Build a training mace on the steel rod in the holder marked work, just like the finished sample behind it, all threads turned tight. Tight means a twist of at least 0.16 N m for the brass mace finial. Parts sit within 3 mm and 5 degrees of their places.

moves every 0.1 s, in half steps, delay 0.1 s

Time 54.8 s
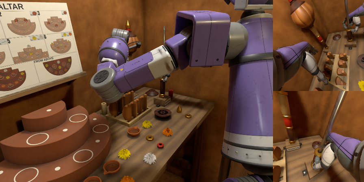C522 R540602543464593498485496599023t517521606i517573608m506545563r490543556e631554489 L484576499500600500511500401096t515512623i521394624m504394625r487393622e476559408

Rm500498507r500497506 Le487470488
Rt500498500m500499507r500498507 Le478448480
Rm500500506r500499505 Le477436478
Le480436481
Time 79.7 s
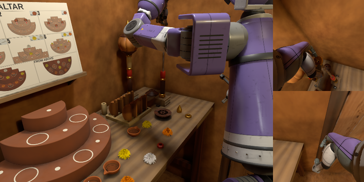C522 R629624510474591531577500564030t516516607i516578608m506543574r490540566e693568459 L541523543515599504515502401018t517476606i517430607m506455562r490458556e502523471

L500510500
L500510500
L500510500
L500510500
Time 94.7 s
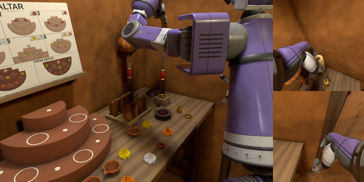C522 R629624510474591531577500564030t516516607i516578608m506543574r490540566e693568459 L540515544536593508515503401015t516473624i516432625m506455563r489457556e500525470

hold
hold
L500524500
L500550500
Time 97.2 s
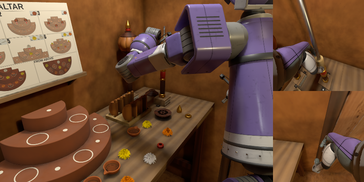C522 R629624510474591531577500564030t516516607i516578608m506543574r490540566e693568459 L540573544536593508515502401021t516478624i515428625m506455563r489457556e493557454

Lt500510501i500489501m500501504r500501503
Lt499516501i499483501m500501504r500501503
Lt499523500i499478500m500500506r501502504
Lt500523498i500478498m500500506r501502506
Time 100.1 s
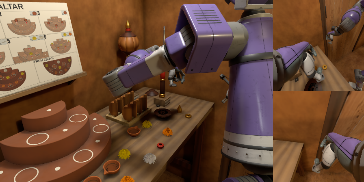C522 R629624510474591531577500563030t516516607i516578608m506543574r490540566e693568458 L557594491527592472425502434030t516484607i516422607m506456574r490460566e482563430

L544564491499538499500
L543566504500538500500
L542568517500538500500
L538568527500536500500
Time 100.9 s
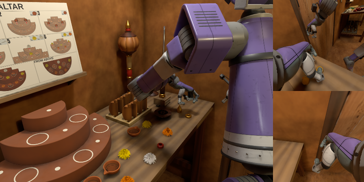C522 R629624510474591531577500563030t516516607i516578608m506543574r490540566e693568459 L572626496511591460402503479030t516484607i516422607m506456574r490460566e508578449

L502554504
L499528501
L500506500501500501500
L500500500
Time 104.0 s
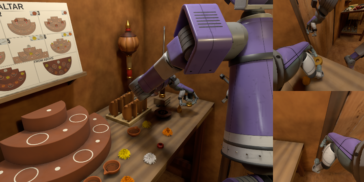C522 R629624510474591531577500563030t516516607i516578608m506543574r490540566e693568459 L572622497512592462403502475019t517476606i517429607m506455564r490459558e506576449

L480392528499468499500t501493498m500500499r500499499
L478396529499466499500i501507497r500499499
L478398529500466500500
L480398528500466500500t501492498i501508498
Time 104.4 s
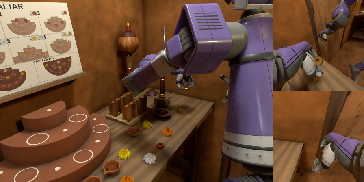C522 R629624510474591531577500564030t516516607i516578608m506543574r490540566e693568459 L568599503520591465411502455018t517476606i517430607m506455563r490457556e498570449

L478394529500464500500
L478396529499464499500
L478394529499464499500
L480398528500466500500e482450516
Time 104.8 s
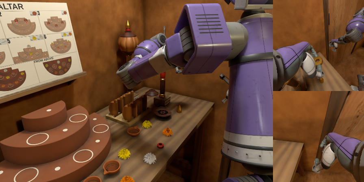C522 R629624510474591531577500564030t516516607i516578608m506543574r490540566e693568459 L564577509529591471425502433018t517476606i517430608m506455563r490457556e493562451

L481396529500466500500
L480398528500466500500
L478394529500464500500
L480396528500464500500
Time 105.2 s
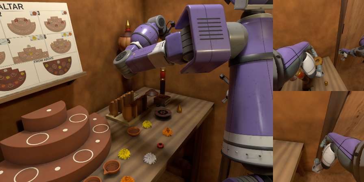C522 R629624510474591531577500563030t516516607i516578608m506543574r490540566e693568459 L560555515535591479445502417018t517476606i517430608m506455563r490457556e491551455

L480394528500464500500
L480394528500464500500
L483398527500466500500
L481402529500466500500
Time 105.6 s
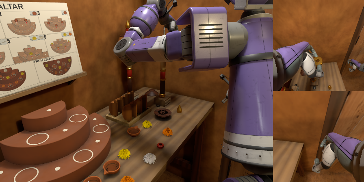C522 R629624510474591531577500563030t516516607i516578608m506543574r490540566e693568459 L556533522539591489468502405018t517476607i517430608m506455563r490457556e492539461

L480416530500466500500
L470440543501466501500
L458464559501466501500
L451490570500466500500
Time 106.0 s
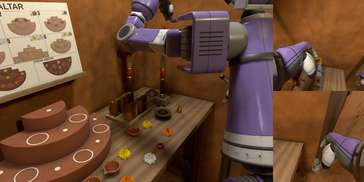C522 R629624510474591531577500563030t516516607i516578608m506543574r490540566e693568459 L550514531541591500496502400018t517476607i517430608m506455563r490457556e496525467

L454508567500470500500
L468526546501480501500
L484534526501490501500
L493526510
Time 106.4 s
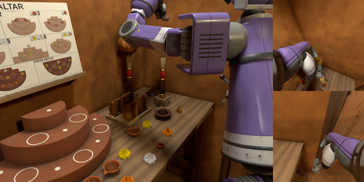C522 R629624510474591531577500564030t516516607i516578608m506543574r490540566e693568459 L542517543540591507514501401018t517476607i517430608m506455563r490457556e497525467

hold
L500502500
hold
hold
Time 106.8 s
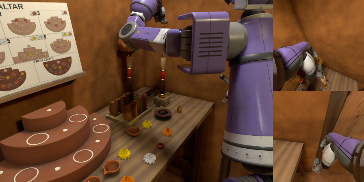C522 R629624510474591531577500564030t516516607i516578608m506543574r490540566e693568459 L541519544540591508515502401018t517476607i517430608m506455563r490457556e497526467

hold
L500502500503500503500
L503504500506500508500
L503508500506500511500e494498495
L503510500503500508500
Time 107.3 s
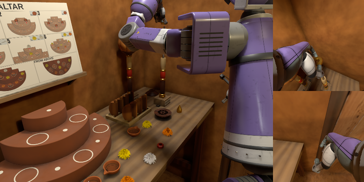C522 R629624510474591531577500564030t516516607i516578608m506543574r490540566e693568459 L541520544538592510515504401018t517476607i517430608m506455563r490457556e497526467

L500510500
L500512500
L499510499
L500510500
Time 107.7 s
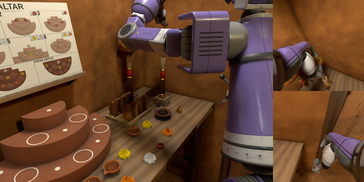C522 R629624510474591531577500564030t516516607i516578608m506543574r490540566e693568458 L541522544534593511515506401018t517476607i517430608m506455563r490457556e496527466

L500510500
L500512500
L500512500
L500510500
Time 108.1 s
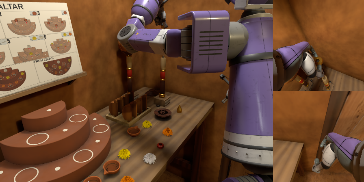C522 R629624510474591531577500564030t516516607i516578608m506543574r490540566e693568458 L541525544534593511515506401018t517476607i517430608m506455563r490457556e495529466

L500510500
L500510500
L500508500
hold
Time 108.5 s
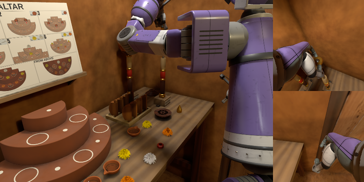C522 R629624510474591531577500564030t516516607i516578608m506543574r490540566e693568458 L541527544534593511515506401018t517476607i517430608m506455563r490457556e495530465

hold
hold
L499518499
L500542500
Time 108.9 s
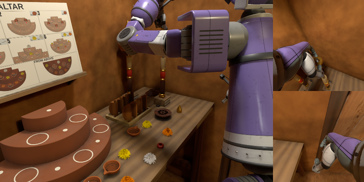C522 R629624510474591531577500564030t516516607i516578608m506543574r490540566e693568458 L541527544534593511515506401018t517476607i517430608m506455563r490457556e495530465

L500570500
L500586500
L500598500
L499598501e485546472
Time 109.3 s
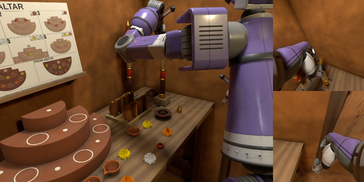C522 R629624510474591531577500564030t516516607i516578608m506543574r490540566e693568458 L541543544534593511515506401018t517476607i517430608m506455563r490457556e493538462

L500594500e486538474
L499590499
L500570500
L500546500
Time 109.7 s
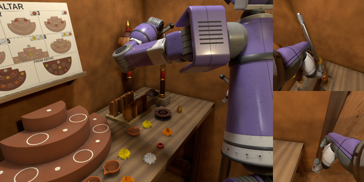C522 R629624510474591531577500564030t516516607i516578608m506543574r490540566e693568459 L541563544534593511515506401018t517476607i517430608m506455563r490457556e490547456

L500520500
hold
hold
L500500500t500494498i501506498
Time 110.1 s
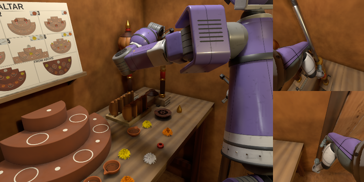C522 R629624510474591531577500564030t516516607i516578608m506543574r490540566e693568459 L541567544534593511515506401018t517476607i517430608m506455563r490457556e490550455

L500502500t500498499i500502499
Lt500501500i500499500
Lt500501500
Lt500502500i500498500
Lt500503500i500498500
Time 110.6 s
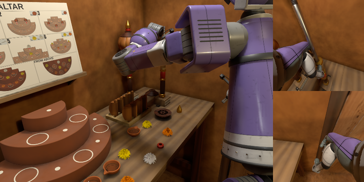C522 R629624510474591531577500564030t516516607i516578608m506543574r490540566e693568459 L541567544534593511515506401020t517477607i517429608m506455563r490457556e490550455

Lt499506500i499494499m500500502r500501501
L496498499t499503500i499498500m500501505r500502505
L479490496t498506502i499494502m500502507r500501505
L459482491500498500500t499509510i499490511m500501507r500501505
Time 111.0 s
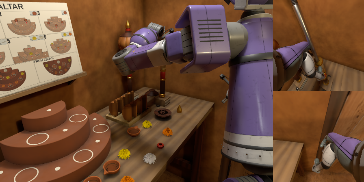C522 R629624510474591531577500564030t516516607i516578608m506543574r490540566e693568459 L541567544534593511515506401027t516482607i516424608m506456566r490459559e489549454

L441480481500494497500t499512515i499489517m500500506r500501505
L437492468498490496500t500517514i500485513r500501504
L462526450498480493500t500518508i500484506r500501503
L491562434497470492500t501516502i501485500m500500501
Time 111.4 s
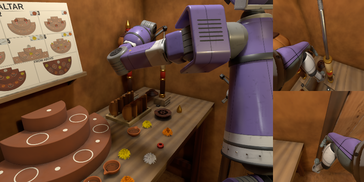C522 R629624510474591531577500564030t516516607i516578608m506543574r490540566e693568459 L530564540535593512519506402048t515496622i515410624m506457573r490460564e484548448

L512582426497464492500t500509499i500491499r500500501
L514586423497462492500t499504499i500496499
L512584426498464493500
L512588423500462494500e494526448
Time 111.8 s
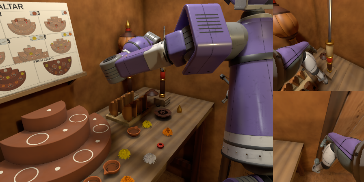C522 R629624510474591531577500564030t516516607i516578608m506543574r490540566e693568458 L530578526537591520542503409070t516511623i515395624m506457574r490460566e479553434

L513586425500462497500t500501500e500530456
L514584423500462497500e509538462
L514586423500462497500e514546464
L513586430500466497500
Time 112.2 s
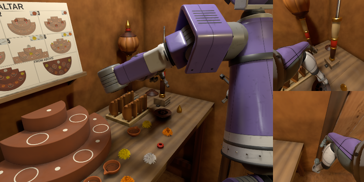C522 R629624510474591531577500564030t516516607i516578608m506543574r490540566e693568458 L533597510533590530566501425072t515512623i515394624m506457574r490460566e479560424

L511592444500472497500
L509592464501480499500
L506580481500490500500
L504564496e517522494
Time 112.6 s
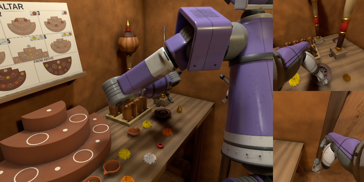C522 R629624510474591531577500564030t516516607i516578608m506543574r490540566e693568459 L535618498527589537580500440072t515513623i515394624m506457574r490460566e484572416

L501536501e507508501
hold
L500500500
hold
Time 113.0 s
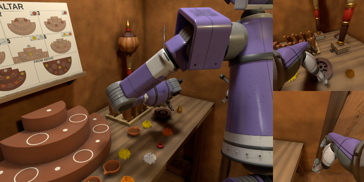C522 R629624510474591531577500564030t516516607i516578608m506543574r490540566e693568459 L535624497527589537580500441072t515512623i515394624m506457574r490460566e485573416

hold
Li501500500m500500501
Li503500500m499499511
Li506500500m499491532
Li507499500m499463546
Lm501441537
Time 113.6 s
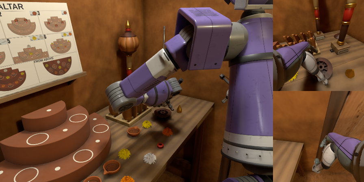C522 R629624510474591531577500564030t516516607i516578608m506543574r490540566e693568459 L535624498527589537580500441077t515513623i521394624m505446608r490460566e485573416

Lm501454517
Lm501472502
Lm500489499
Lm500494500
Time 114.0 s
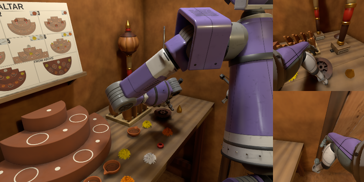C522 R629624510474591531577500564030t516516607i516578608m506543574r490540566e693568459 L535624498527589537580500441096t515512623i523394624m506398625r490460566e485573416

L500504500
L501520501
L503538503
L503546506
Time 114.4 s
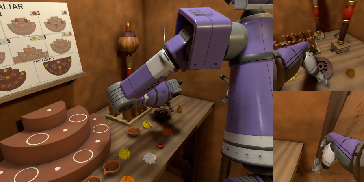C522 R629624510474591531577500564030t516516607i516578608m506543574r490540566e693568459 L535627498527589537580500441096t515512623i523394624m506394625r490460566e486574416

L503542506
L503526503
hold
hold
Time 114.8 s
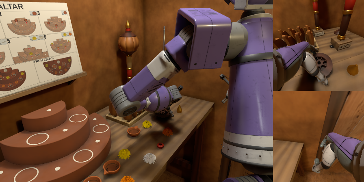C522 R629624510474591531577500564030t516516607i516578608m506543574r490540566e693568459 L536634499527589537580500441096t515512623i523394624m506394625r490460566e489577415

hold
Lt500492501i500508501m500504500
L500502500t500490501i500510501m500505500
Lm500505500
Lt500498501i500502501m500505500
Lm500505500
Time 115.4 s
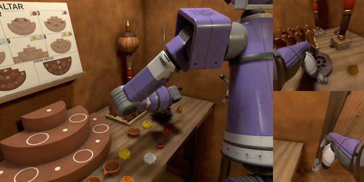C522 R629624510474591531577500564030t516516607i516578608m506543574r490540566e693568459 L536634499527589537580500441092t515506624i523399624m506399625r490460566e489577415

Lt500491502i500508502m500502501
Lt500483502i500510502m500503501r500500497
Lt500478501i500512501m500505500
L500500500499498501500m500506500r500500497
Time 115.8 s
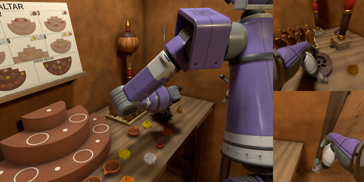C522 R629624510474591531577500564030t516516607i516578608m506543574r490540566e693568459 L536634499527589537580500441091t515506624i524399625m506401626r490460565e489577415

Lt501482501i499514502r500500497
L499500501500500500500i498514502
Lt502486502i498512502m501504500r500500497
Lt502488502i498511502m501502500r500500497
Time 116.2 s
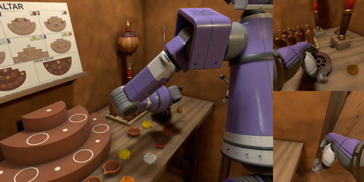C522 R629624510474591531577500564030t516516607i516578608m506543574r490540566e693568459 L536634499527589536581500441089t514504624i525398624m506402626r490460561e489578416

L500496500t502490502i498510502m501501500
L501482499t501487501i498511502r500499498
L500462500t501483501i498513502m501503500r500499498e488484507
L500436503t501482501i498514502m501504500e482476513
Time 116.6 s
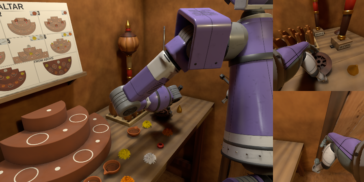C522 R629624510474591531577500564030t516516607i516578608m506543574r490540566e693568459 L536633499527589537581500441090t515505624i524399624m506402625r490459558e489577416

L500418506500502500500t501484502i498513502r500499499
L499410513500506500500t501487502i498511502m501503500r500499499
L498406523500510500500t501489502i498510502m501501500r500499499
L497404538500516500500
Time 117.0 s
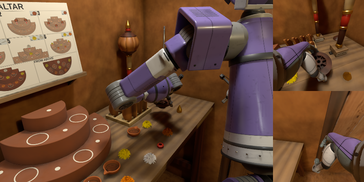C522 R629624510474591531577500564030t516516607i516578608m506543574r490540566e693568458 L536614500528589536579500439089t515505624i524399624m506403625r490458556e484570420

L497402550500524500500t501485501i499512502m501502500r500499500e477452539
L496400551500526500500t501482501i499514502m501504500e477448539
L496396548500528500500e483450536
L497394541500528500500t501484501i498513502e486452533
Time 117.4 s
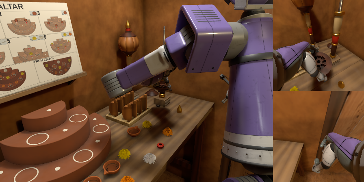C522 R629624510474591531577500563030t516516607i516578608m506543574r490540566e693568459 L535596509532589532570500428089t515504624i524399624m506402625r490457556e481563426

L497392538500528500500t501487502i498511502m500502501e488452533
L498390534500528500500t501490502i498510502m500501501e491454533
L501390528500528500500t501492501i498509502m501500500
L502390521499526499500t502489502i499511502m501501500r500501501
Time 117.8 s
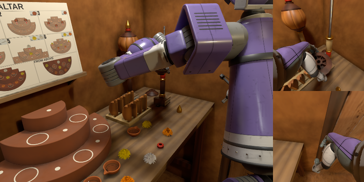C522 R629624510474591531577500563030t516516607i516578608m506543574r490540566e693568459 L535570518538589523551500414090t515505624i524399624m506402626r490457556e478551435

L501388517501526499500t502484502i499513502m501504500
L500388514501526499500t501482502i499514502m500505500
L502388510500528500500r500499499
L504390504500528500500
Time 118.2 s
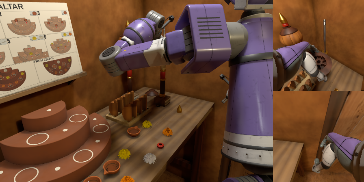C522 R629624510474591531577500563030t516516607i516578608m506543574r490540566e693568459 L536549520542589517536500407089t516505624i524399624m506403626r490458557e479545441

L506384500500528500500
L505390494500526500500
L505388491500528500500
L505406489500524500500
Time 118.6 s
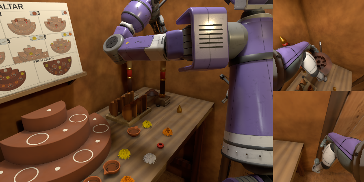C522 R629624510474591531577500563030t516516607i516578608m506543574r490540566e693568459 L537523520545589506514500401089t515505624i524399624m506403626r490457556e484532453

L507418493500522500500
L508444515500522500500
L507462542500524500500
L509482572500526500500
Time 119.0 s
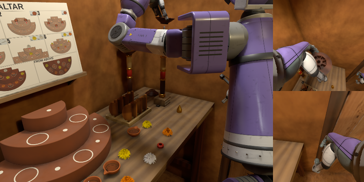C522 R629624510474591531577500563030t516516607i516578608m506543574r490540566e693568459 L538508520545589498496500400089t515505624i524399624m506403626r490457556e490523461

L510494592501526499500
L509508593501524499500
L507514580501518501500
L505524554501510501500
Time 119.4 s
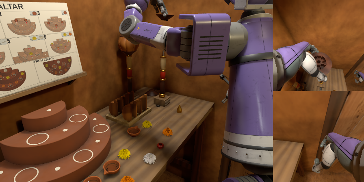C522 R629624510474591531577500563030t516516607i516578608m506543574r490540566e693568459 L540507536545589490479499402089t515505624i524399624m506403626r490457556e499519469

L502532530501506501500
L499524510
hold
L500500500
